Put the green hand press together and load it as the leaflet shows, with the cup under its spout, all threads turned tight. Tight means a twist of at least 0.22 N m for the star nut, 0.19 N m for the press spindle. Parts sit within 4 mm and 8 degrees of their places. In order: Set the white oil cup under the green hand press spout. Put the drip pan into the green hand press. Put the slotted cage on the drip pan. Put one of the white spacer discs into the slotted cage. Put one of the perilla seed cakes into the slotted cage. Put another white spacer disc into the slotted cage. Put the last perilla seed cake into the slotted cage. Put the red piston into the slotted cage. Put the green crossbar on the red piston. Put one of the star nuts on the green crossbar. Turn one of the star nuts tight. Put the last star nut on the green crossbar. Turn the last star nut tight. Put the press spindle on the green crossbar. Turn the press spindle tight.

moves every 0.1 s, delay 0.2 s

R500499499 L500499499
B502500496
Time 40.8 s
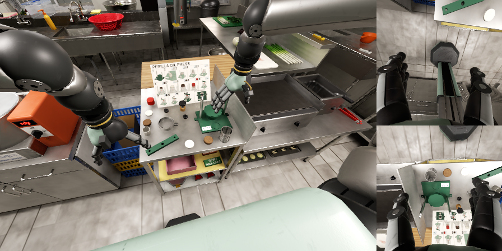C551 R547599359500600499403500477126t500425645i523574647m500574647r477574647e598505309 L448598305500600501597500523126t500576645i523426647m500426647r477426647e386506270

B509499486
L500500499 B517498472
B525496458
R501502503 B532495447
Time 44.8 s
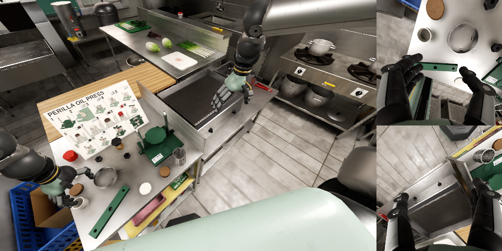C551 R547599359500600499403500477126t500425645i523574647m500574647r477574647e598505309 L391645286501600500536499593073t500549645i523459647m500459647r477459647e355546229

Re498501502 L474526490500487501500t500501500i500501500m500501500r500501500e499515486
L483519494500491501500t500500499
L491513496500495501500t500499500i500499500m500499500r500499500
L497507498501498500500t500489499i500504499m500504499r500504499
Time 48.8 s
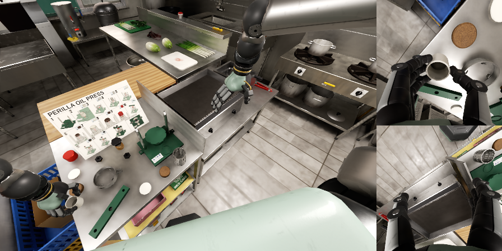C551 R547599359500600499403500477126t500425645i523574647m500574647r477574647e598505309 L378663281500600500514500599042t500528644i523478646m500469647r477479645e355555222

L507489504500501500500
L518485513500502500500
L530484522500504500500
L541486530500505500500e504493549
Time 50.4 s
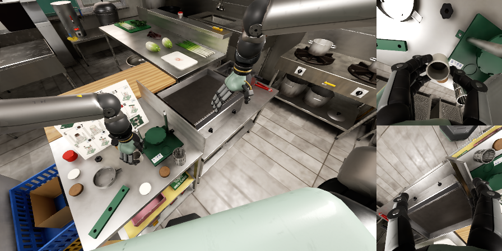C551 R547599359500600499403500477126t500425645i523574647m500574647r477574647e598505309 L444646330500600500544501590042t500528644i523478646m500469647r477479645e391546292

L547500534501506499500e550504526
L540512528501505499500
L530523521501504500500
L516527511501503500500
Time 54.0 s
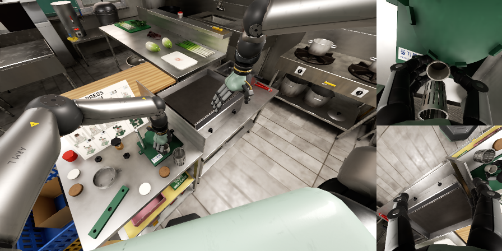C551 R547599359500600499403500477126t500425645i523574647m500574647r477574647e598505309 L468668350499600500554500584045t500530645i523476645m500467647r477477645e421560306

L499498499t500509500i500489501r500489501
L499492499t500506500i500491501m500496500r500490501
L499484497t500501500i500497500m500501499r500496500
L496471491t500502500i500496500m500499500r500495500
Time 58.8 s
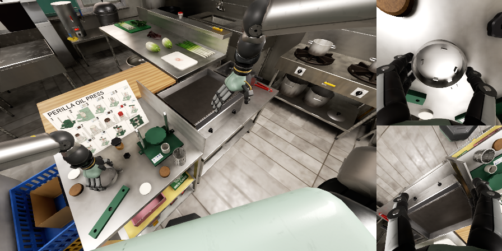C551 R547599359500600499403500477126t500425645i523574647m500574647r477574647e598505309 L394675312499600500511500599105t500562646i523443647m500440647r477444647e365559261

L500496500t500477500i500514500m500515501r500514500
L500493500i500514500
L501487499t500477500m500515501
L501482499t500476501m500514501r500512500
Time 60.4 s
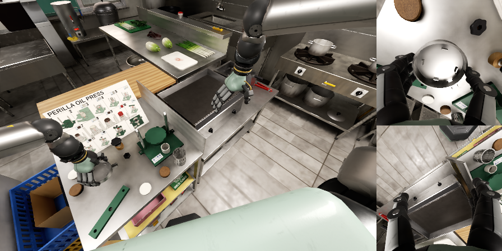C551 R547599359500600499403500477126t500425645i523574647m500574647r477574647e599505309 L394654312500600500511500599102t500562645i523445647m500441647r477447647e362549256

L517444515500511500500e510469514
L526449524499517500500e520460529
L534460532499522500500e528461538
L540468537500527500500e533469541
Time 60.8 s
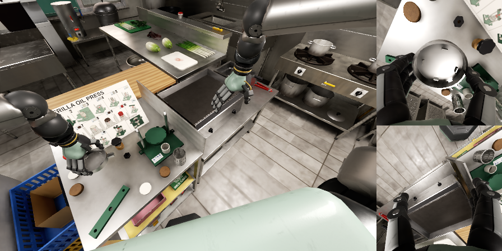C551 R547599359500600499403500477126t500425645i523574647m500574647r477574647e599505309 L401631319500600500527500596102t500562645i523445647m500441647r477447647e366536260

L542475538500529500500e536480542
L542478539500529499500e539485541
L543481539500529499500e543487540
L543483540500529499500e547488538
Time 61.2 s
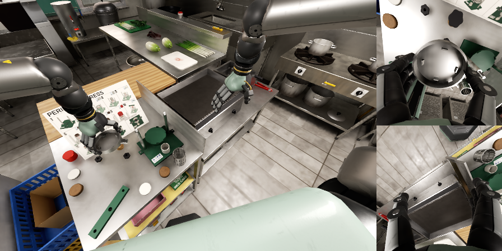C551 R547599359500600499403500477126t500425645i523574647m500574647r477574647e598505308 L419619335500600500564501576102t500562645i523445647m500441647r477447647e381525277

L541488537501527500500
L538491534501525500500
L528495525500519499500
L521498518501514499500
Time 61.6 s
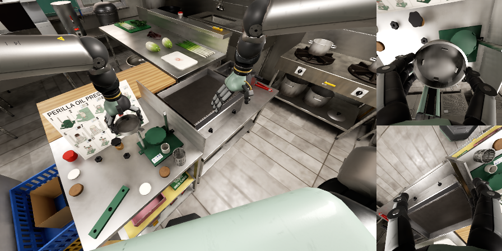C551 R547599359500600499403500477126t500425645i523574647m500574647r477574647e598505308 L437614352499600499590501543102t500562645i523445647m500441647r477447647e401521291

L519504517501514500500
L522511520501515500500
L522526520501514500500
L519540516500512500500
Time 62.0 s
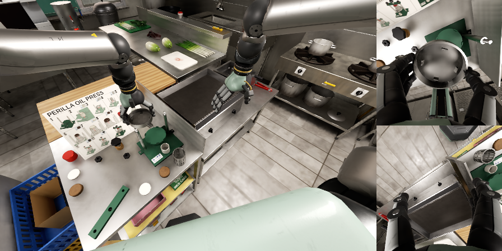C551 R547599359500600499403500477126t500425645i523574647m500574647r477574647e598505309 L447617362500600500598500521102t500562645i523445647m500442647r477447647e414523299

L511550509500508500500
L504552503501503499500
L499543498
L498532496
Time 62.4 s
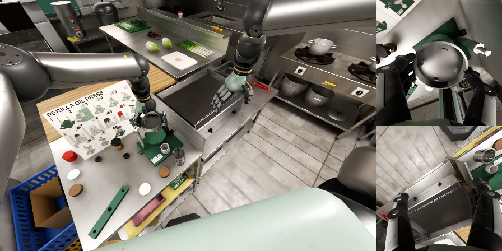C551 R547600359500600499403500477126t500425645i523574647m500574647r477574647e598505308 L453638367500600499600500509102t500562645i523445647m500442647r477447647e422536304

L498519497
L499510498
L500503498
L500500498
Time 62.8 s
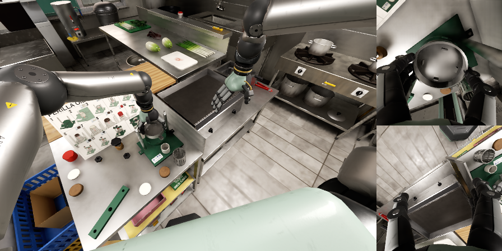C551 R547599359500600499403500477126t500425645i523574647m500574647r477574647e598505308 L453649367500600500600500509102t500562645i523445647m500442647r477447647e424543306

hold
hold
hold
hold
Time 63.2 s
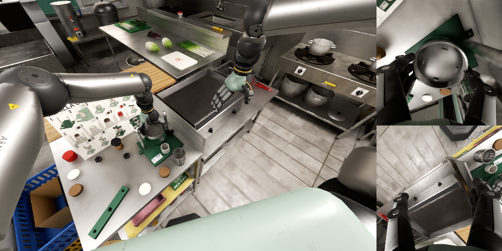C551 R547599359500600499403500477126t500425645i523574647m500574647r477574647e598505308 L453649367500600500600500509102t500562645i523445647m500442647r477447647e423544306

L499497498
L498497497
hold
hold
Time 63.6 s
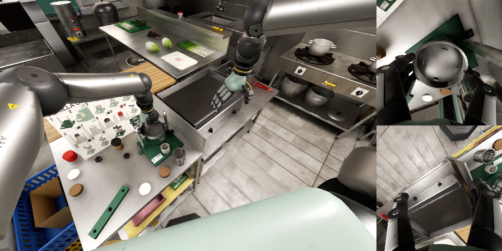C551 R547599359500600499403500477126t500425645i523574647m500574647r477574647e598505308 L452649367500600500600500509102t500562645i523445647m500442647r477447647e423543306

hold
L499502497
L499506496500499500500
L499509496500498500500
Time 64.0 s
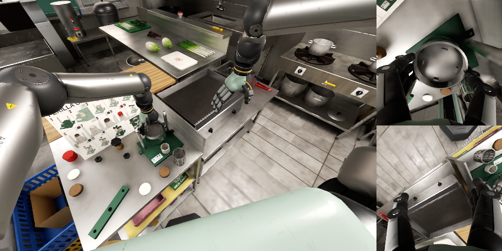C551 R547599359500600499403500477126t500425645i523574647m500574647r477574647e598505308 L452650366500600500600500509102t500562645i523445647m500442647r477447647e423544306

L499510496
L499509496
L499506498
L499503499
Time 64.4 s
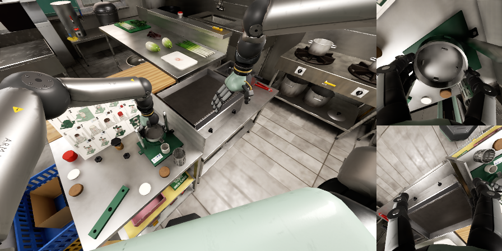C551 R547599359500600499403500477126t500425645i523574647m500574647r477574647e598505308 L452655365500600500599500511102t500562645i523445647m500442647r477447647e423547306

L499503498
L499501498
hold
hold
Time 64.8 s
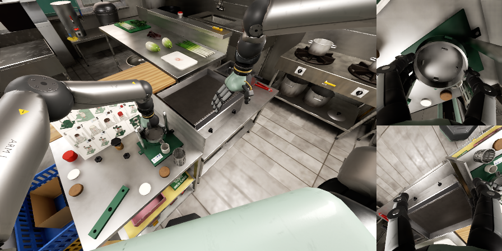C551 R547599359500600499403500477126t500425645i523574647m500574647r477574647e598505308 L452657366500600500599500511102t500562645i523445647m500442647r477447647e423548306

L499499498500499500500t500487502i500506501m500506501r500505501
Lt500499500i500500501m500500501r500500501
Lt500501500i500499500m500499500r500499500
L499499498
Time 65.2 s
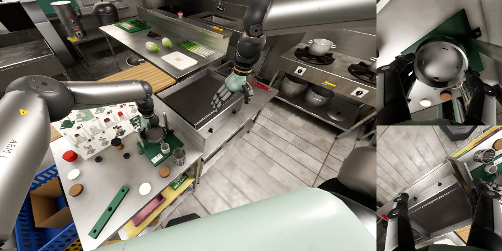C551 R547599359500600499403500477126t500425645i523574647m500574647r477574647e598505308 L452657366500600500599500512104t500562645i523444647m500441647r477446647e423548306

Lt500501500i500499500m500499500r500499500
Lt500501500r500499500
Lt500504500i500495500m500495500r500495500
Lt500507500i500491500m500492500r500490500
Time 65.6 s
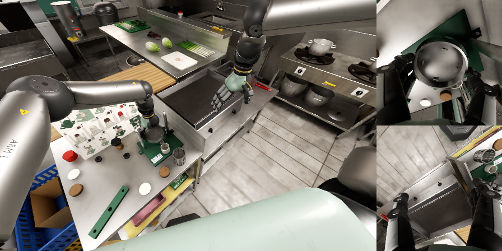C551 R547599359500600499403500477126t500425645i523574647m500574647r477574647e598505308 L452657366500600500599500512107t500564645i523443647m500439647r477444647e423549306

L499498498t500507500i500490500m500492500r500489500
L499493499t500503500m500496500
L501484499501501500500t500491500i500504500m500503500r500503499
L504472498500502500500t500486500i500510500m500508500r500509499
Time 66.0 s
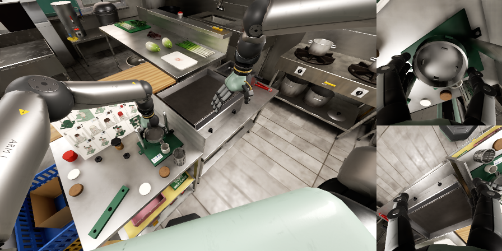C551 R547599359500600499403500477126t500425645i523574647m500574647r477574647e598505308 L452656366500600500599500512122t500571645i523433647m500431647r477434647e423548306

L509466497500504500500t500486500i500511500m500511500r500510500
L518469497500506500500i500510500m500511500r500510500
L523478496500508500500t500495500i500504500m500511500r500505500
L523488496500508500500t500496500i500504500m500504500r500504500
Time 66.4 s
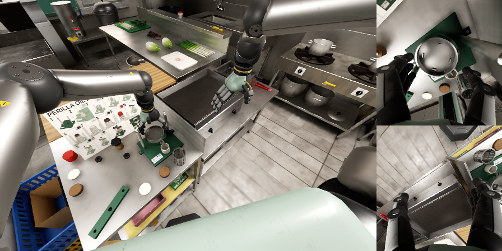C551 R547599359500600499403500477126t500425645i523574647m500574647r477574647e598505309 L456643365500600500600500506098t500557645i523444647m500441647r477444647e424539305

L522495493500509500500t500496500i500504500m500504500r500503500
L528500483500513500500t500504500i500501500m500500499r500501500
L532503474500516499500t500497501i500504500m500505500r500506500
L531504468500517499500t500501500i500501500m500501500r500501500
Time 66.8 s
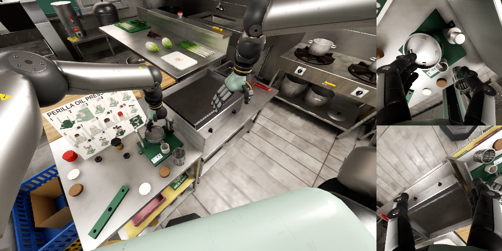C551 R547599359500600499403500477126t500425645i523574647m500574647r477574647e598505308 L467640362499600500600501490089t500554645i523448647m500447647r477448647e428536306

L526505468500515500500t500496499i500502500m500502500r500501500
L519505473500512500500t500492500i500503500m500504500r500503500
L514505477499510500500t500500499i500499500m500500499r500499500
L516508474499511500500t500501500i500499500m500499500
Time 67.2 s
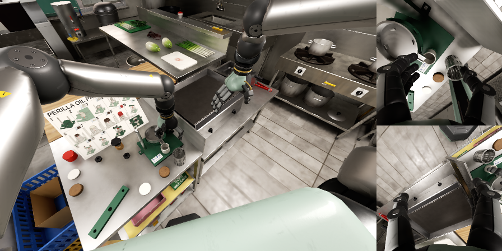C551 R547599359500600499403500477126t500425645i523574647m500574647r477574647e598505309 L479643349499600501595501468085t500552645i523450647m500450647r477450647e430535306

L519511470500512499500t500502500i500499500m500498500r500498500
L516513473500510499500
L510512482500507500500
L505510489500504500500
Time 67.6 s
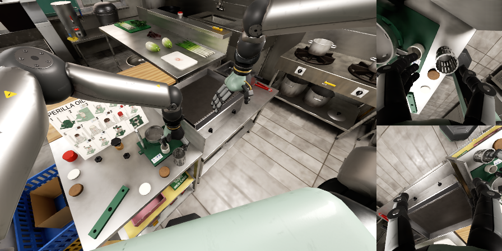C551 R547599359500600499403500477126t500425645i523574647m500574647r477574647e598505309 L487648338500600500588500453086t500553645i523449647m500449647r477450647e433536306

L501507496
hold
L499500499
hold
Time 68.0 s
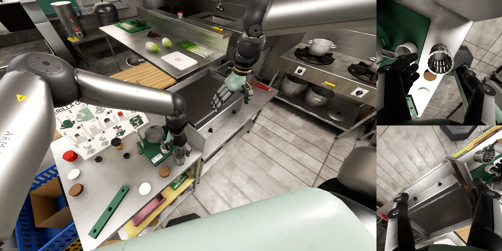C551 R547599359500600499403500477126t500425645i523574647m500574647r477574647e598505309 L488651336500600500586500450086t500553645i523449647m500449647r477450647e434538307

hold
L499505497t500496500i500502500m500503500r500502500
L500511496t500498500i500499500m500501500r500500499
L500516497t500493500i500502500m500503500r500503500
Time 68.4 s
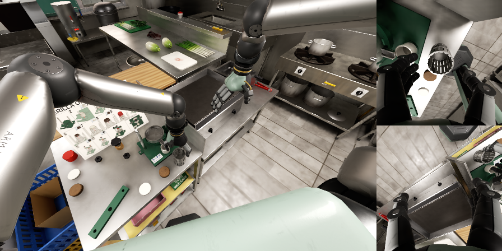C551 R547599359500600499403500477126t500425645i523574647m500574647r477574647e598505309 L488652336500600500587500450085t500552645i523449647m500449647r477450647e434539307

L500517498t500500499i500501500r500501500
L499514498t500497499i500504499m500505500r500504500
L499509498t500495500i500507500m500508500r500507500
L499504498t500491500i500510500m500510500r500510500
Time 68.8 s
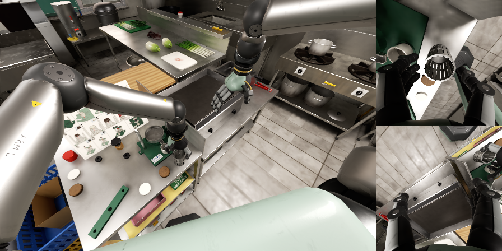C551 R547599359500600499403500477126t500425645i523574647m500574647r477574647e598505309 L488660335500600500587500450079t500549645i523451647m500452646r477452647e435544308

Lt500491500i500512500m500511500r500512500
Lt500492500i500512500m500510500r500511500
Lt500505500i500505500m500499500r500505500
Li500505500m500499500r500504500
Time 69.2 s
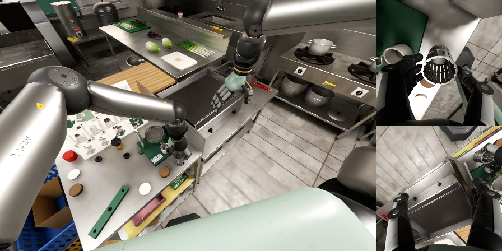C551 R547599359500600499403500477126t500425645i523574647m500574647r477574647e598505309 L488661335500600500587500450065t500543645i523463647m500460647r477464646e435544308

Lt500493500i500502500m500504500
Lt500483498i500506499m500509499r500506499
Lt500476496i500508498m500512498r500509498
Li500508498m500512498
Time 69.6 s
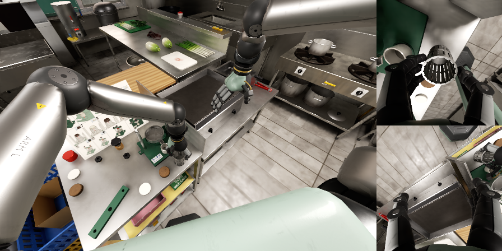C551 R547599359500600499403500477126t500425645i523574647m500574647r477574647e598505309 L488661335500600500587500450065t500542645i523467647m500460647r477467646e435544308

L499496499t500479496i500510498m500515498r500510498
L499491499
L500484499
L499479499
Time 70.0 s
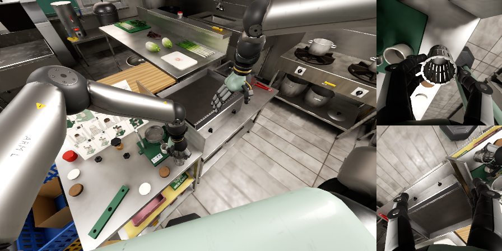C551 R547599359500600499403500477126t500425645i523574647m500574647r477574647e598505308 L488660335500600500587500450063t500541645i523467646m500460646r477468646e435544308

L499478499
L499482499
L500489499
hold
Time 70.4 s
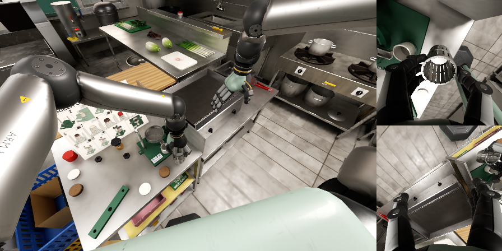C551 R547599359500600499403500477126t500425645i523574647m500574647r477574647e598505309 L488652335500600500587500450063t500541645i523467646m500460646r477468646e434538307

hold
hold
hold
hold
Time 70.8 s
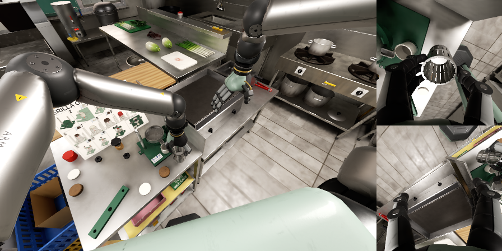C551 R547599359500600499403500477126t500425645i523574647m500574647r477574647e598505308 L488651335500600500587500450063t500541645i523467646m500460646r477468646e434538307

L498492499
L496485500
L491475505500497500500
L487468510500495500500
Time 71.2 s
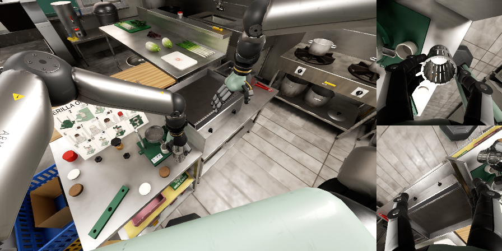C551 R547599359500600499403500477126t500425645i523574647m500574647r477574647e598505308 L488648335500600500587500450063t500541645i523467646m500460646r477468646e433536306

L486470511500495500500
L486478510500496500500
L482479514500494500500
L476478519500493500500
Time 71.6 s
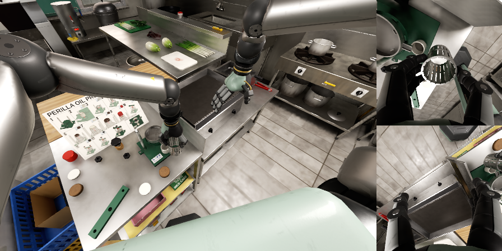C551 R547599359500600499403500477126t500425645i523574647m500574647r477574647e598505309 L482637340500600500590500456063t500541645i523467646m500460646r477468646e428529304

L467481526500491500500
L463486530500490500500
L468492526500492500500
L475496519501494500500
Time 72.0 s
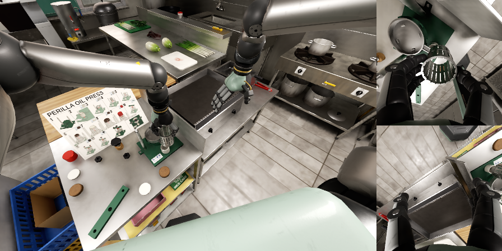C551 R547599359500600499403500477126t500425645i523574647m500574647r477574647e598505309 L469629351500600500595500468063t500541645i523467646m500460646r477468646e423526302

L476499518501494501500
L472501521500494501500
L474505520500494500500
L479508516501495500500
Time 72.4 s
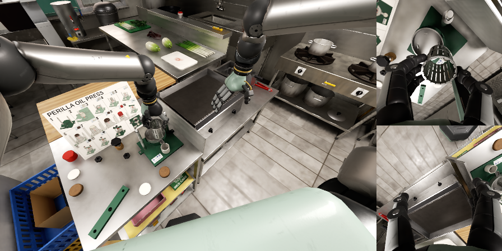C551 R547599359500600499403500477126t500425645i523574647m500574647r477574647e598505308 L458629361500600500597500478063t500541645i523467646m500460646r477468646e422528302

L487508508
L495506502501499500500
L499502499
hold
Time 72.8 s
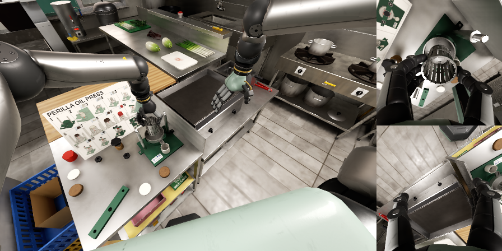C551 R547599358500600499403500477126t500425645i523574647m500574647r477574647e598505308 L452634366500600500598500482063t500541645i523467646m500460646r477468646e422532303

hold
L499498498500500500500
L499499498
L500503498
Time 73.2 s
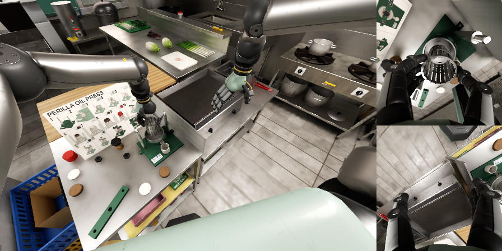C551 R547599359500600499403500477126t500425645i523574647m500574647r477574647e598505308 L452634366500600500598500483063t500541645i523467646m500460646r477468646e422532303

L500506497
L500508497
L499509497
L499508497
